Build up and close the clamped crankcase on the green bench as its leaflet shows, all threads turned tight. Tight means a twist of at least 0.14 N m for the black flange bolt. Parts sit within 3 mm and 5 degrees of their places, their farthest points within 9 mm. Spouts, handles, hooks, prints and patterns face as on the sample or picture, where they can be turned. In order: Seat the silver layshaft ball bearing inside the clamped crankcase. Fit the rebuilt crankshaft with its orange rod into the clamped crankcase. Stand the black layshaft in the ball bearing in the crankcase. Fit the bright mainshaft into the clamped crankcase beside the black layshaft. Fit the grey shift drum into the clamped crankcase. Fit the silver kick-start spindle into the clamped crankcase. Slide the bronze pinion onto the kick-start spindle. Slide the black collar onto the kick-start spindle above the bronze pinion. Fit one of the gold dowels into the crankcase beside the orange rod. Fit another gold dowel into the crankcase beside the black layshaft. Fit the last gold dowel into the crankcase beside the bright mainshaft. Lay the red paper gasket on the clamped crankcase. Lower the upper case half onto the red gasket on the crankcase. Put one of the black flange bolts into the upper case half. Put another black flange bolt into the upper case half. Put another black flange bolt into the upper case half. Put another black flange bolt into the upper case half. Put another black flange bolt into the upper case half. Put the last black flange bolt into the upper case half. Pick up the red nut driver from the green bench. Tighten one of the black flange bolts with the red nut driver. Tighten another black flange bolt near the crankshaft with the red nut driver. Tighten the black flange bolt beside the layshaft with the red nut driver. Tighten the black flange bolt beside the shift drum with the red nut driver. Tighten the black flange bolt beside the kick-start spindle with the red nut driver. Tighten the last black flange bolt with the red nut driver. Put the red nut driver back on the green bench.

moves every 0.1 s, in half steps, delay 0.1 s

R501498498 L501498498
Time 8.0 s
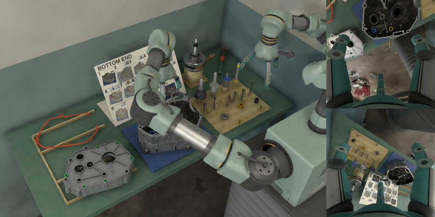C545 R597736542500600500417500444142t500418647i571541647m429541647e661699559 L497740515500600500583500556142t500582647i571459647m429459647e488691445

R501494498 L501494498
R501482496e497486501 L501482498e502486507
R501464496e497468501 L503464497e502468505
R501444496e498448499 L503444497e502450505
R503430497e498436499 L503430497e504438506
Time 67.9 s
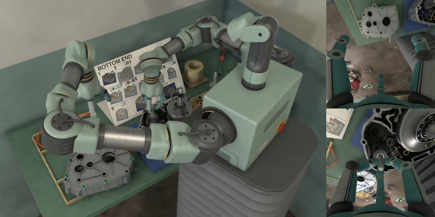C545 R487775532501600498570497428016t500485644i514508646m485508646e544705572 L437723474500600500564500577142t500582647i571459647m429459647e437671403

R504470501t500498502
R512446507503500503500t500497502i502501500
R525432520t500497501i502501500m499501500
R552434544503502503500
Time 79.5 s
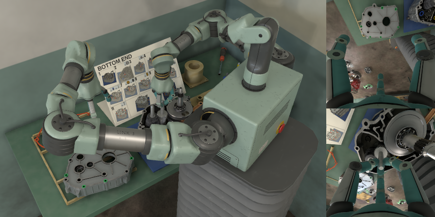C545 R497771535500600501568501427009t500488646i512507646m490506645e552701577 L437723473500600500564500577142t500582647i571459647m429459647e437672404

Rt501524485m527484479
Rt501525485i470481475
R506504500t501525485
R504502499t501519489i476485482m521488485
R504500499t500507497i491494495m508496496
R504498499t500499500i501500500m499500500
Rt500498500i501501500m498501500
Rt500497500i502501500m498501500
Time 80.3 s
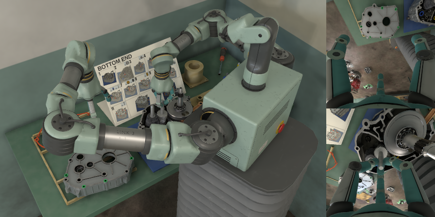C545 R497771535501600501568500427013t500486646i514508646m489506646e552701577 L437723474500600500564500577142t500582647i571459647m429459647e437672404

Rm498501500
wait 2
Rt500499500m498501500
R503496499t500498500m498502500
R503484499i501501500
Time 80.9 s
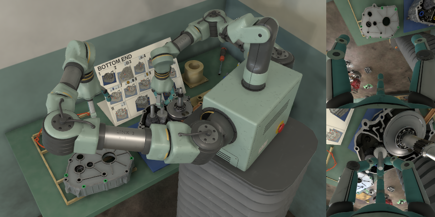C545 R497771535501600501568500427017t500483646i515508646m486507646e552701577 L437723474500600500564500577142t500582647i571459647m429459647e437672403

R504468501
R511446510497500501500t500499500
R523432525m499500500
R544434554
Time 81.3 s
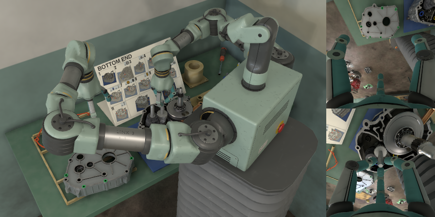C545 R497767535501600501568500427021t500482646i516509646m485509646e552698577 L437723474500600500564500577142t500582647i571459647m429459647e437672403

R566446581499500502500
R584464603
R596478611
R601492613
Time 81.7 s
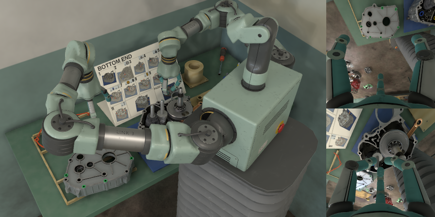C545 R505759545500600500568500427022t500481646i516509646m484509646e565692583 L437723474500600500564500577142t500582647i571459647m429459647e437672403

R605504610
R607516605
R608524601501498498500
R609532597
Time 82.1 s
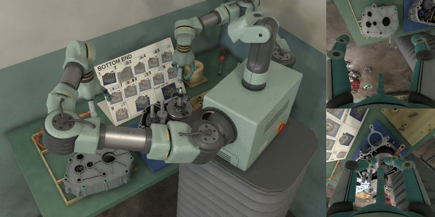C545 R521759563500600500568500427022t500481646i516509646m484509646e587691588 L437723474500600500564500577142t500582647i571459647m429459647e437672403

R613536594
R613540592
R613540592e611510483
R613540592e601506479
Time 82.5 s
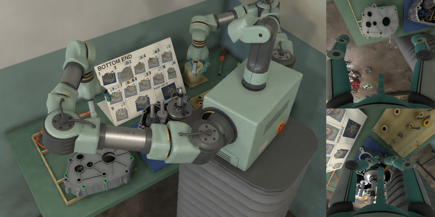C545 R538764579500600500569500427022t500481646i516509646m484509646e607693587 L437723474500600500564500577142t500582647i571459647m429459647e437672403

R613540592
R614540590500498500500
R612542590
R613544588
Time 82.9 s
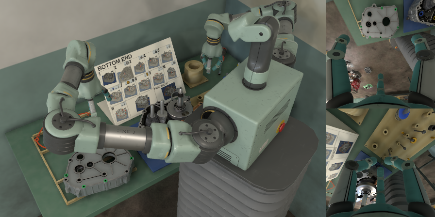C545 R557772595500600499569500428022t500481646i516509646m484509646e626695583 L437723474500600500564500577142t500582647i571459647m429459647e437671404

R609548586
R602558577
R586564567
R560560545
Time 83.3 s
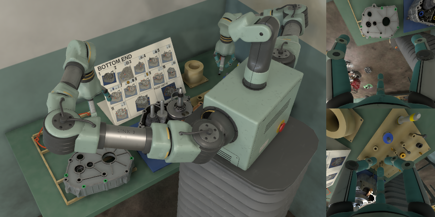C545 R572779607500600499569499428022t500481646i516509646m484509646e633696580 L437723474500600500564500577142t500582647i571459647m429459647e437671404

R535548526
R514530509
hold
R501504498
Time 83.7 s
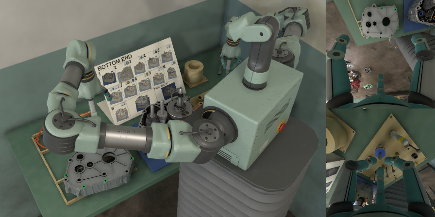C545 R580788614500600499569499428022t500481646i516509646m484509646e634699579 L437723474500600500564500577142t500582647i571459647m429459647e437671404

hold
hold
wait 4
R498496495
hold
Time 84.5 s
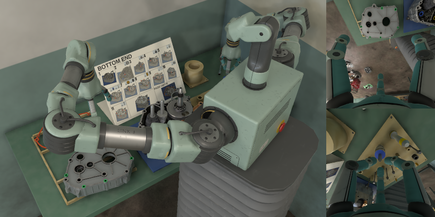C545 R580789614500600499569500428022t500481646i516509646m484509646e633699579 L437723474500600500564500577142t500582647i571459647m429459647e437671404

R498496495
hold
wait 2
R499506497
R499516497
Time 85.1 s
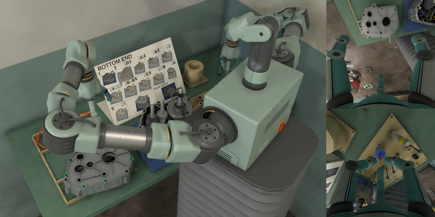C545 R579789613500600499569500428022t500481646i516509646m484509646e633699579 L437723474500600500564500577142t500582647i571459647m429459647e437671404

R499528497
R499534496
R499532496
R501528496t500503500i497498500m502499500
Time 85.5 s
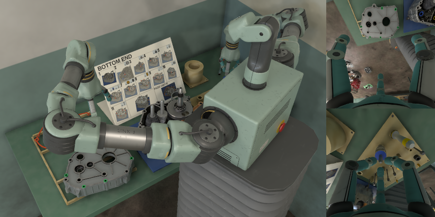C545 R579793613500600499569500428022t500481646i516509646m484509646e631701580 L437723474500600500564500577142t500582647i571459647m429459647e437671404

R501518498t500504500i496498500m503498500
R501510498t500504500
Rt500504500i496498500m503498500
Rt500504500i496498500m503498500
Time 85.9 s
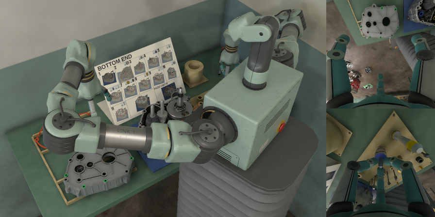C545 R579796613500600499569500428015t500485646i513508646m486508646e630702580 L437723474500600500564500577142t500582647i571459647m429459647e437671404

Rt500504500i496498500m503498500
Rt500499500i501500500m503498501
Rt500499500m504498501
Rt500503499i496497498m503499499
Rt500509496i488493494m509495494
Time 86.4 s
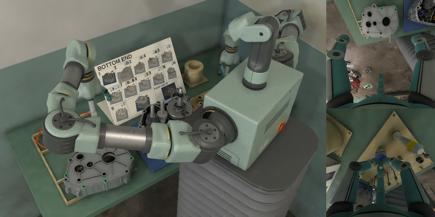C545 R579797613500600499569500428011t500486647i512507647m490505648e630702581 L437723474500600500564500577142t500582647i571459647m429459647e437671404

Rt500511495i485492492m511494492
Rt500512494i485491491m513493491
hold
hold
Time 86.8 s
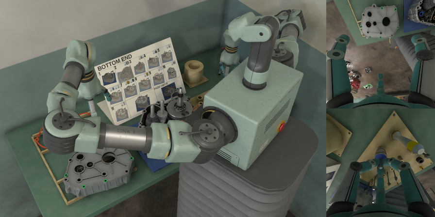C545 R579797613500600499569500428007t500489646i510506646m490505646e630702581 L437723474500600500564500577142t500582647i571459647m429459647e437671404

R501484496t500510495
R501468496
R499446497t500511494i484491490m514493491
R498428495t500513493i482490489m516492490
R485408482t500514492i481489487m517491488
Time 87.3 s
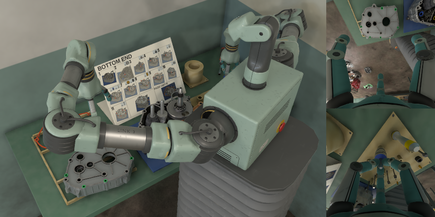C545 R579794613500600499569500428007t500489646i510506646m490505646e632701580 L437723474500600500564500577142t500582647i571459647m429459647e437671404

R472398464t500515492i480488487m518490488
R450392444
R434394425e488472509
R421400412e474474514
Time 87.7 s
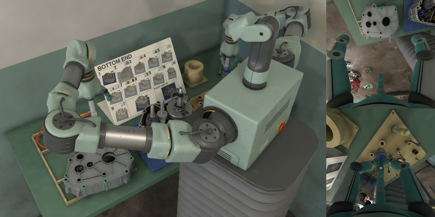C545 R574778608500600500569500428006t500490646i510506646m490505646e635696579 L437723474500600500564500577142t500582647i571459647m429459647e437671403

R414406403e459476519
R411412400e443478522
R407416398e433476527
R405418397e421472529
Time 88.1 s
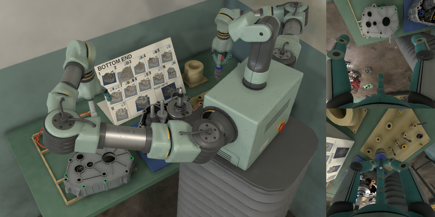C545 R561764594500600500569500428006t500490646i510506646m490505646e628692582 L437723474500600500564500577142t500582647i571459647m429459647e437671404

R403420397e404468529
R401422398
R400426400
R398428401500500500500
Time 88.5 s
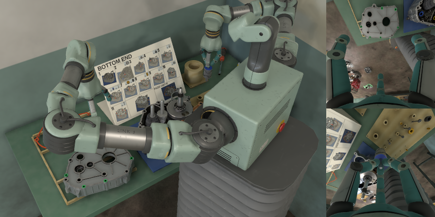C545 R547753580500600500569500428006t500490646i510506646m490505646e618688585 L437723474500600500564500577142t500582647i571459647m429459647e437671404

R396430400
R394434400i479488486m518491489
R391438401
R390446398
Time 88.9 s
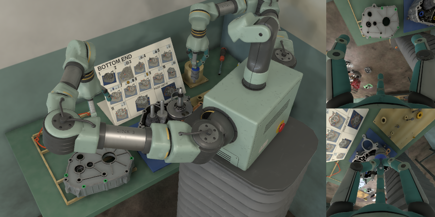C545 R529742563500600500569500428006t500490646i510506646m490505646e592682587 L437723474500600500564500577142t500582647i571459647m429459647e437671404

R391454396
R391468390
R392482386
R397504384
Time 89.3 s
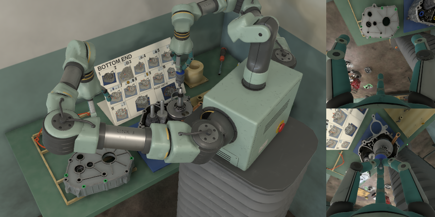C545 R511736547500600500569500428006t500490646i510507646m490505646e568678583 L437723474500600500564500577142t500582647i571459647m429459647e437671403

R404524384
R411550389
R421572395
R435596410
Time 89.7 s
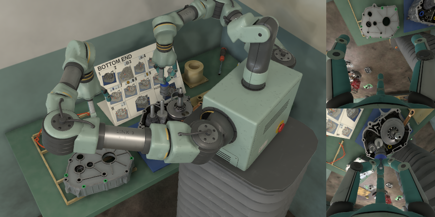C545 R496740529501600500569500428006t500490646i510507646m490505646e547683574 L437723474500600500564500577142t500582647i571459647m429459647e437671403

R449614428
R467618452
R481612470
R493588485
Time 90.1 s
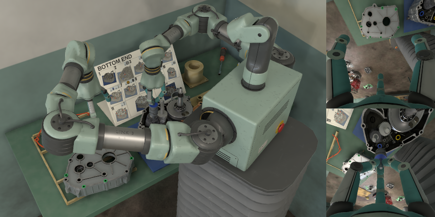C545 R488755519501600500569499428006t500490646i510507646m490505646e538692568 L437723473500600500564500577142t500582647i571459647m429459647e437671403

R500564494
R503536497t499515491i479488485m518492488
Rt499515491
R503504499t499515492
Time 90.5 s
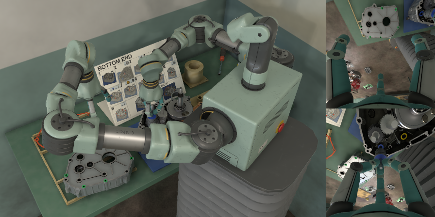C545 R487768517500600500569500428006t500490646i510507646m490505646e536701566 L437723474500600500564500577142t500582647i571459647m429459647e437671403

Rt499514492i479487485m518492489
Rt499514492
Rt499514492
R504496501t499515492
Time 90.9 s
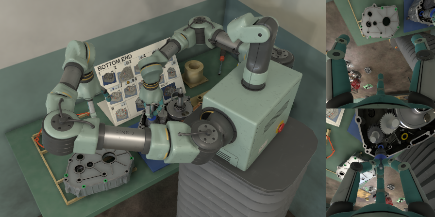C545 R487769517500600500569500428006t500490646i510507646m490505646e536702566 L437723474500600500564500577142t500582647i571459647m429459647e437671403

Rt499515492
Rt499514492
Rt498514492
Rt498515492
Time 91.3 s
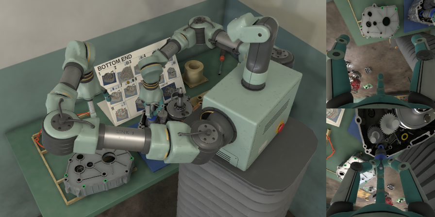C545 R487769517500600500569500428006t500490646i510507646m490506646e536702566 L437723474500600500564500577142t500582647i571459647m429459647e437671403

Rt498515492
Rt498515492
Rt498514492
R504496501t498514492
R506496502t498515491
Rt498515491
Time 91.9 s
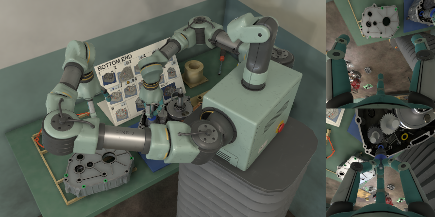C545 R487769517500600500569500428006t500490646i510507646m490506646e537702566 L437723474500600500564500577142t500582647i571459647m429459647e437671403

Rt498515491
Rt498514491
R504496499t498514491
Rt498514492
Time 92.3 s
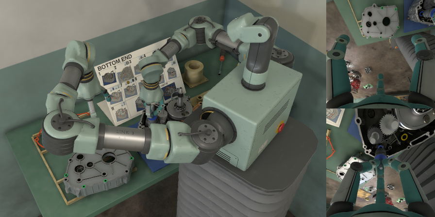C545 R487769517500600500569500428006t500490645i510507646m490506646e537702567 L437723474500600500564500577142t500582647i571459647m429459647e437671403

Rt498514492
R504500501500502500500t498514492
R502506501501504498500t498514492
R502518501501506498500t498514492
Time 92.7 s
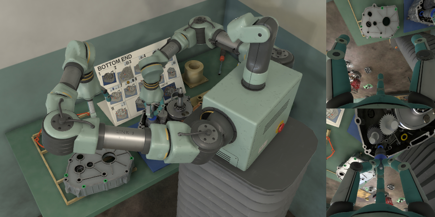C545 R487770518500600500569500427006t500490645i510507646m490506646e537702567 L437723474500600500564500577142t500582647i571459647m429459647e437671403

R502530501t498514492
R502538501t498514492
R504538501500502500500t498514492
R504534499t498514492
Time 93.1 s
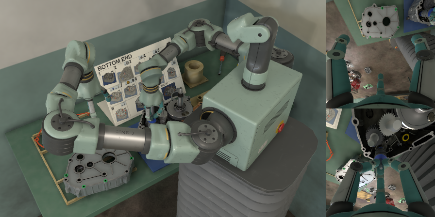C545 R487775518501600500567499426006t500490646i510507646m490506646e536705566 L437723474500600500564500577142t500582647i571459647m429459647e437671403

R504530499t498514492
R504528499t498514492
R504526499t498514492m518493489
R504520499t498514492
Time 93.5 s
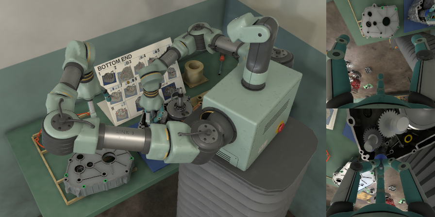C545 R487781518501600500567499426006t500490645i510507646m490506646e537709565 L437723474500600500564500577142t500582647i571459647m429459647e437671403

R504510501t498514492
R506508500t498514492
Rt498514492m517493490
Rt498514492
Rt498514492
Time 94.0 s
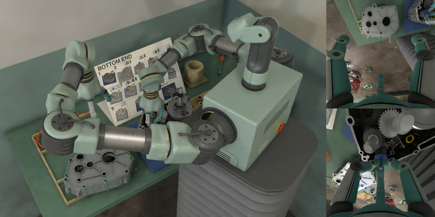C545 R487781518501600500567500426006t500490645i509506646m490506646e537710565 L437723473500600500564500577142t500582647i571459647m429459647e437671403

Rt498514492
R506506500t498514492
R504500499t498514492
R504498501t499508496i488493493m510496495
Rt500501500i499499500m501500500
R504496501t500499500i501500500m499501500
Rt500497500i502501500m498501500
Ri502501499
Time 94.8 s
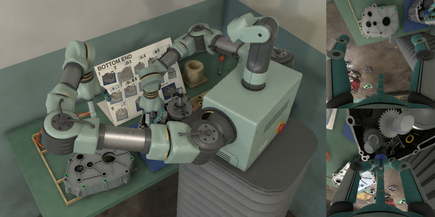C545 R487781518501600500567499426010t500488646i511508647m488507647e537709565 L437723474500600500564500577142t500582647i571459647m429459647e437671404

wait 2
Rm500500499
hold
R503492499
R503480499
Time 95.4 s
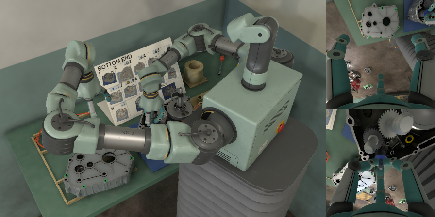C545 R487781518501600500567499426013t500486646i512508646m487507646e537709565 L437723474500600500564500577142t500582647i571459647m429459647e437671403

R504460501499500502500
R507436505
R517418519t500499500
R533410544499500502500i501500501m499501501
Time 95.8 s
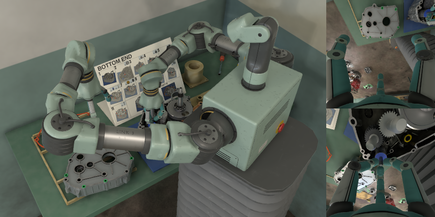C545 R487776518501600500567500426013t500486646i512508646m487507646e537706566 L437723474500600500564500577142t500582647i571459647m429459647e437671403

R551414572t500497501i502500501
R566428594
R576444608500498500500m499501500
R582458615
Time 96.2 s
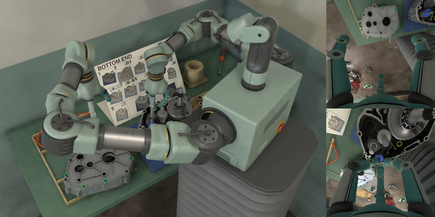C545 R492763527500600500567500426016t500484647i514508647m486508646e545697573 L437723473500600500564500577142t500582647i571459647m429459647e437671403

R583468617t500499500i501500500m499501500
R585476616
R591480614
R593484613
